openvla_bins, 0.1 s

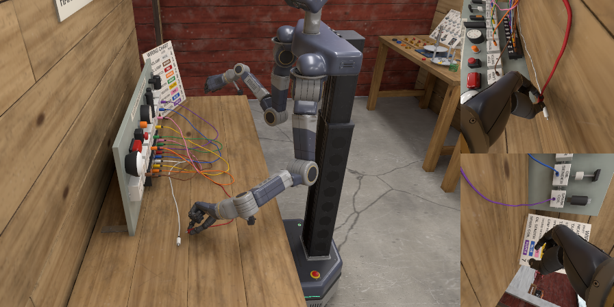R -111 -339 2018, -36 20 91, -88 25 -41, 13, tips 15 27 125, 15 66 125, 6 44 74, -10 41 66, -21 40 59. L -133 261 1270, -70 71 7, 40 48 -78, 1, tips 15 -35 124, 16 -59 125, 7 -44 63, -9 -41 57, -21 -41 52. Base. Camera 1733, 0 -85 -52

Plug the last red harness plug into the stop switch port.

128 128 128 128 128 128 33 128 128 128 128 128 128 128 128 128 128 128 128 128 128 128 128 113 119 128 131 129 0 127 130 129 127 126 129 128 128 128 128 127 128 128 128 128 128 128 128
